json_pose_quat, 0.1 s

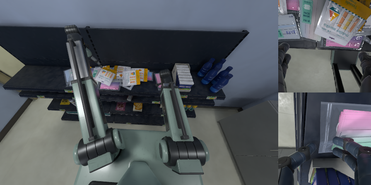R 539 -215 37, 24 -29 -92, 94 29 16, 31, tips 0 -25 146, 12 23 147, -12 23 147. L 586 410 218, 0 0 -100, 0 -100 0, 126, tips 0 75 145, 12 -74 147, -12 -74 147. Camera 30 4 713, 55 3 -84, 5 -100 0
{"right": {"position": [0.539, -0.215, 0.037], "rotation": [0.190, 0.593, 0.781, -0.045], "gripper": 0.031, "thumb": [0.000, -0.025, 0.146], "index": [0.012, 0.023, 0.147], "middle": [-0.012, 0.023, 0.147]}, "left": {"position": [0.586, 0.410, 0.218], "rotation": [0.000, 1.000, 0.000, 0.000], "gripper": 0.126, "thumb": [0.000, 0.075, 0.145], "index": [0.012, -0.074, 0.147], "middle": [-0.012, -0.074, 0.147]}}

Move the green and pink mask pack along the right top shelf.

{"right": {"position": [0.521, -0.228, 0.055], "rotation": [0.144, 0.615, 0.774, -0.036], "gripper": 0.042, "thumb": [0.000, -0.030, 0.146], "index": [0.012, 0.029, 0.146], "middle": [-0.012, 0.029, 0.146]}}
